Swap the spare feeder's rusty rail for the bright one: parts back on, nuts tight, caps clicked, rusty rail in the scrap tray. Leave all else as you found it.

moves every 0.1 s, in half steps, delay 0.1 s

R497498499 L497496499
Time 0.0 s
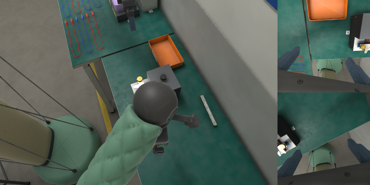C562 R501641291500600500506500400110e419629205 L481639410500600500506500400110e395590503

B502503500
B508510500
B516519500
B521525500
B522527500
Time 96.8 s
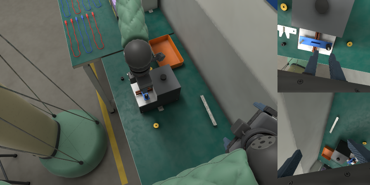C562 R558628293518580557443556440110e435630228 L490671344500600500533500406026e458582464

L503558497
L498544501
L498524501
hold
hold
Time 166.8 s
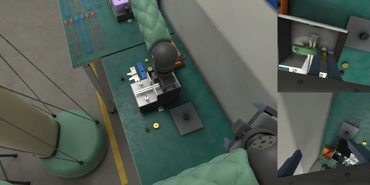C562 R558628294518580557443556440110e435631228 L510681351500600500533500406015e459585460

hold
hold
hold
L496496502
hold
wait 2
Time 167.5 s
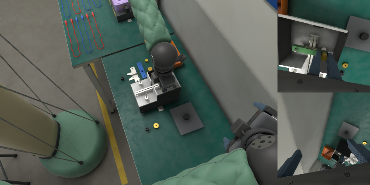C562 R558628294518580557443556440110e435631228 L510681351500600500534500406015e458585460

hold
hold
hold
hold
L496496502500500500511
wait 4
L499488503
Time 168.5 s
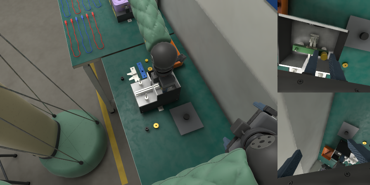C562 R558628294518580557443556440110e435631228 L509681351500600500534500406026e458585460

L499474503
L498460505
L497452508
L489454526
L481468552
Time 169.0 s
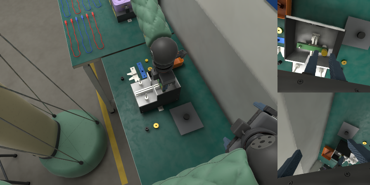C562 R558628294518580557443556440110e435631228 L510674352500600500534500406026e459582462

L471484580
L464496600
L461508608
L461518612
L459528609
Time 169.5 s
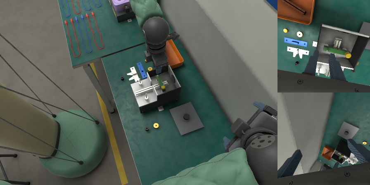C562 R558628294518580557443556440110e435631228 L503671372501600500534500406026e449578481

L462536605
L463546598
L467556592
L472566577e464516528
L478574561
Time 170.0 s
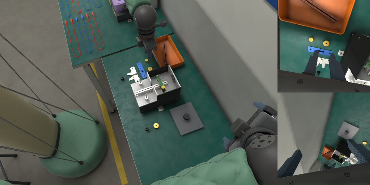C562 R558628294518580557443556440110e435631228 L494682398500600500533500406026e433579499

L486566539
L490550517
L497526503
hold
hold
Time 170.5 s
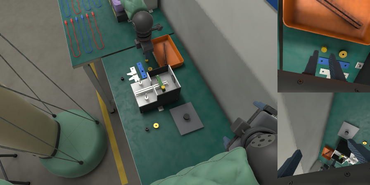C562 R558628294518580557443556440110e435630228 L491697408500600500534500406026e429583502

hold
hold
hold
hold
L498498496
hold
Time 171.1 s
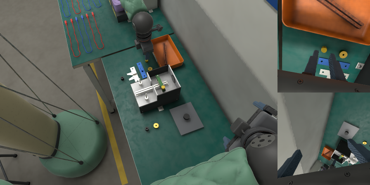C562 R558628294518580557443556440110e435630228 L491697407500600500534500406026e429583502

hold
hold
L498506501
L498516501
L498532501
L498538501
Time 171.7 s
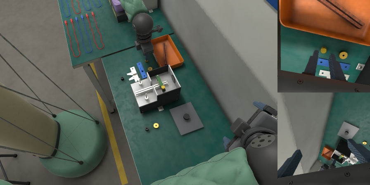C562 R558628294518580557443556440110e435630228 L491699407500600500534500406026e429584501

L498536501
L496526502
L498512501
hold
hold
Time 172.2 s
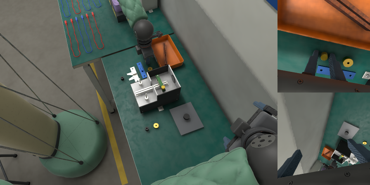C562 R558628294518580557443556440110e435630228 L491707407500600500534500406026e429589499

hold
L498496501500500500474
hold
hold
L497498499
L497490499
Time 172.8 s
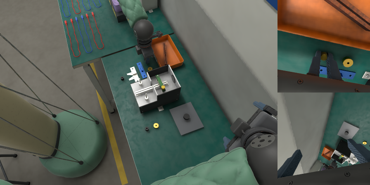C562 R558628294518580557443556440110e435630228 L491707407500600500534500406015e429588499

L497478499
L500458496
L502436490
L506416478
L511408459e532468484
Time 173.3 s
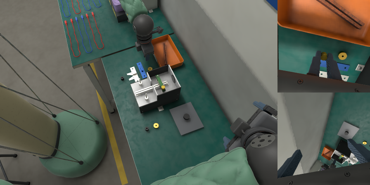C562 R558628294518580557443556440110e435630228 L492697406500600500534500406015e429585500

L518410440e546470470
L523416425
L524430418
L526440408
L528454408
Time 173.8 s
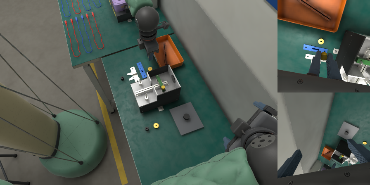C562 R558628294518580557443556440110e435631228 L497677389500600500534500406015e438578494

L531464404
L526484413
L519506431
L510524457
L504528483
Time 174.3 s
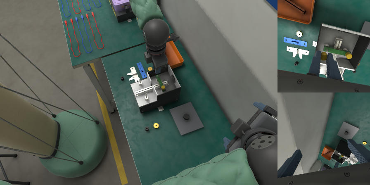C562 R558628294518580557443556440110e435631228 L504673367500600500534500406015e451579478

L499522498
hold
hold
hold
hold
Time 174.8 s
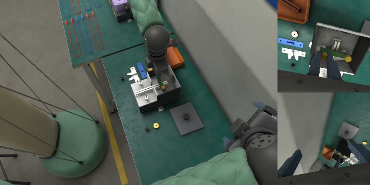C562 R558628294518580557443556440110e435631228 L504677366500600500534500406015e452582475

L499500503
L499504503
L497510503
L496512502
L496514502
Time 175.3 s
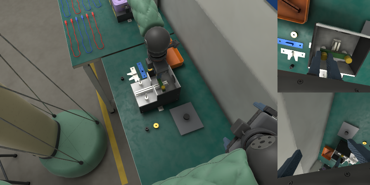C562 R558628294518580557443556440110e435631228 L504679366500600500534500406015e452582474

L498514501
L498514501
L498512501
L498516501500500500500
L498520501
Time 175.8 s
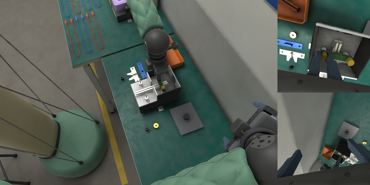C562 R557628294518580557443556440110e435630228 L504681366500600500534500406015e452584474

hold
hold
L498514501
L498506501
L498500501
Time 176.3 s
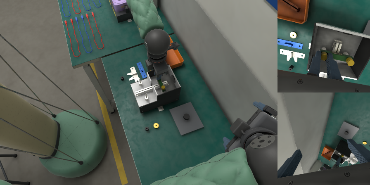C562 R558628294518580557443556440110e435630229 L504681366500600500534500406015e452584473

L498496501
hold
hold
hold
hold
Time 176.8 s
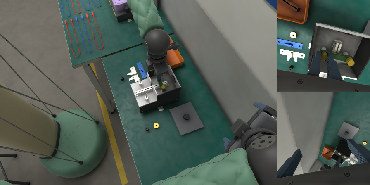C562 R558628294518580557443556440110e435631228 L504681366500600500534500406015e452584474

hold
L498496501500500500511
hold
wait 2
L498494501
L499482503
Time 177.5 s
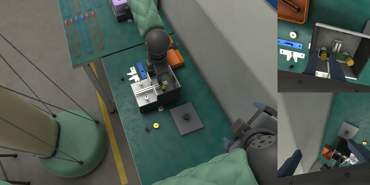C562 R558628294518580557443556440110e435631228 L504681366500600500534500406026e452584474

L499468503
L499456498
L504452490
L523458466e529482461
L543470443
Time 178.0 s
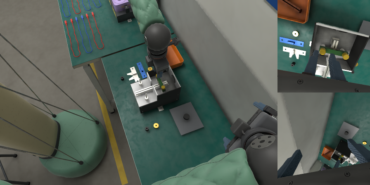C562 R558628294518580557443556440110e435631228 L505673365500600500534500406026e453580474

L559488419
L568502408
L567516406
L566528409
L561544418
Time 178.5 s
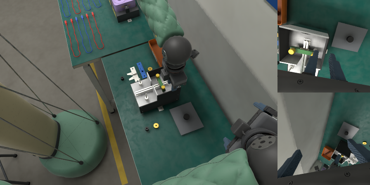C562 R558628293518580557443556440110e435631228 L520672345499600500534501406026e463580453

L555556425
L542570441
L531576456
L516564480
L504542494
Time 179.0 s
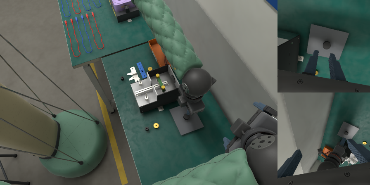C562 R558628294518580557443556440110e435631228 L533687327499600501534501406026e467590427

L499522503
hold
hold
hold
hold
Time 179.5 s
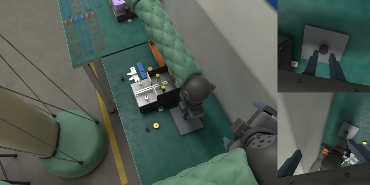C562 R558628294518580557443556440110e435631228 L534694326500600500534500406026e466593424

hold
hold
L497496503
hold
hold
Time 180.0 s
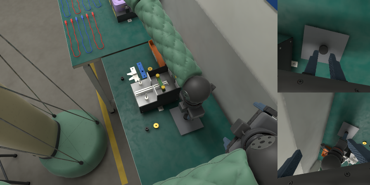C562 R558628294518580557443556440110e435631228 L534694326500600500534500406026e466593424

hold
L497506503500500500512
L497518503
L496532502
L498538501
L496534502
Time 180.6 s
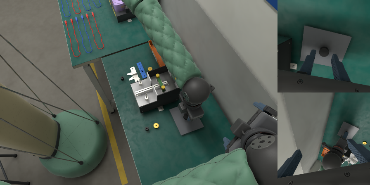C562 R558628294518580557443556440110e435631228 L534697326500600500534500406038e466595423

L496524502
L496512502
hold
hold
hold
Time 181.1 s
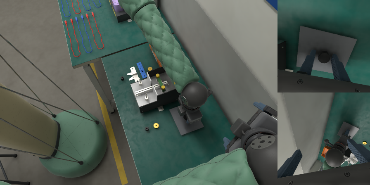C562 R558628294518580557443556440110e435631228 L534704326500600500534500406038e465598421

L498496501500500500462
hold
hold
hold
hold
hold
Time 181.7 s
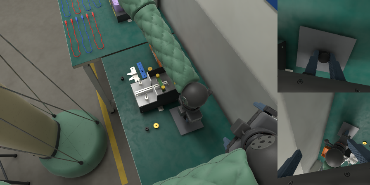C562 R558628294518580557443556440110e435631228 L534704326500600500534501406025e465598421

L497490503
L499478503
L499456503
L498436501
L497414499
L496400502
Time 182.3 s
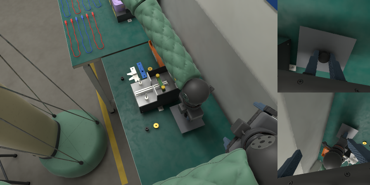C562 R558628294518580557443556440110e435631228 L534696326500600500534500406025e466594424

L499390503
L496392502
L493400505
L487410516
L474432535
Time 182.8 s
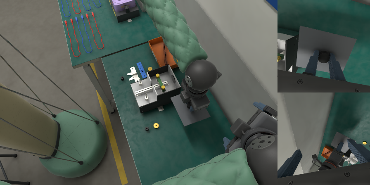C562 R558628294518580557443556440110e435631228 L534671326500600500534500406025e470580431

L458452559
L446472577
L437490588
L435506588
L437520588500500500500
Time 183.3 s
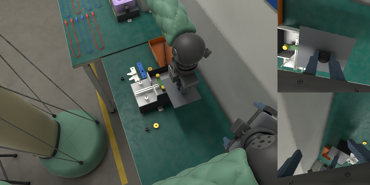C562 R558628294518580557443556440110e435631228 L523660341500600500534500406025e466574451

L444532578
L453538563
L468538542
L483534522
L492524508
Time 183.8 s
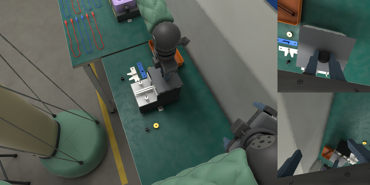C562 R558628294518580557443556440110e435631228 L511668359500600500533500406025e457577468

hold
hold
hold
hold
L499500503497500497500
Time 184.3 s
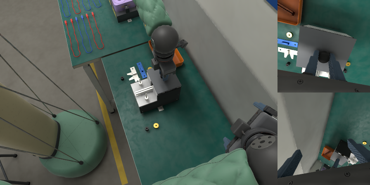C562 R558628294518580557443556440110e435631228 L510672360500600500534500406025e456579469

L501502502496500495500
L501504502498500494500
L498504501498500494500
L494504502
L494500507501500497500
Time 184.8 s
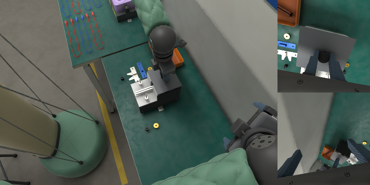C562 R558628294518580557443556440110e435631228 L511673360504600498533497406025e455580470

L495498504504500500500
L494498502506500499500
L491498499
L489498500
L492498501499500503500
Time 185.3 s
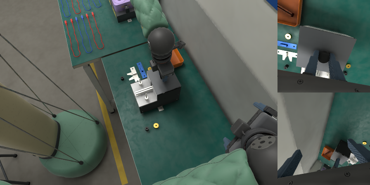C562 R558628294518580557443556440110e435631228 L510673360505600501533499406025e456579469

L494500502498500505500
L494502502499500507500
L496504502499500507500
L498504501
L499504503499500503500
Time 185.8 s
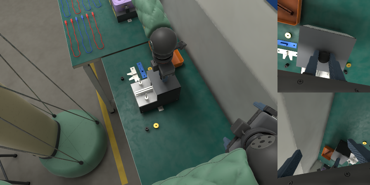C562 R558628294518580557443556440110e435631228 L510674360501600500533500406025e456580469

hold
L499500503
hold
hold
L499498503499500498513
hold
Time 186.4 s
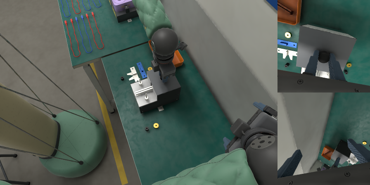C562 R558628294518580557443556440110e435631228 L510675360499600500533500406025e456580468

hold
L498498501
hold
hold
L498490501
L498478501
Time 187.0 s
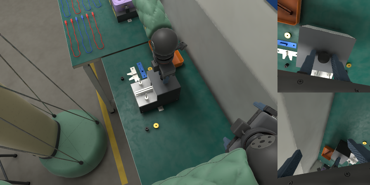C562 R558628294518580557443556440110e435631228 L510675360500600500533500406038e456581469

L497462503
L494454507
L484458520
L467474540
L450494562
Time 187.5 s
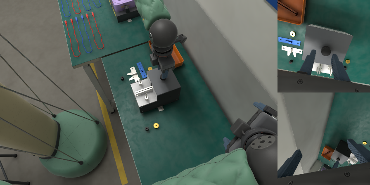C562 R558628294518580557443556440110e435631228 L508666362500600500533500406038e456576472

L438516579
L434534585
L437546583
L441558575
L446572567
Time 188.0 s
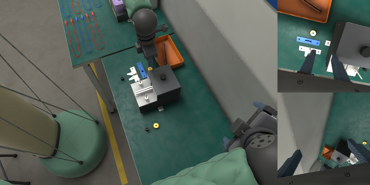C562 R558628294518580557443556440110e435631228 L493673382500600499533499406038e443577489

L454580556
L466584543
L479574526
L489552511
L497526503
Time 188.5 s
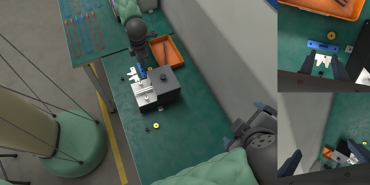C562 R558628294518580557443556440110e435631228 L485693394500600499533499406038e433585497

L498510501
L498500501
hold
hold
hold
L497498499
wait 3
L497506499
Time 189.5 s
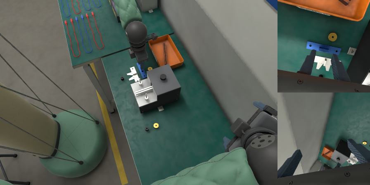C562 R558628294518580557443556440110e435631228 L485696394500600500533500406038e433587496

L497518499
L497532499
L498540501
L497536499
L498526501
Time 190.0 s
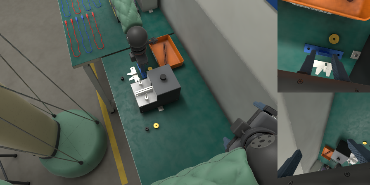C562 R558628294518580557443556440110e435631228 L485704394500600500533500406038e433590494

hold
L496502502
Le512498488
hold
hold
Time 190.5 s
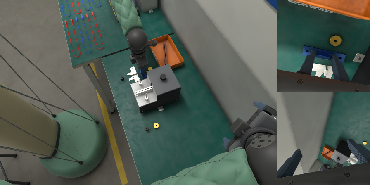C562 R558628294518580557443556440110e435631228 L484706394500600500533500406038e433592493

L498498501500498500462
hold
L498496501500500500500
hold
L497494499
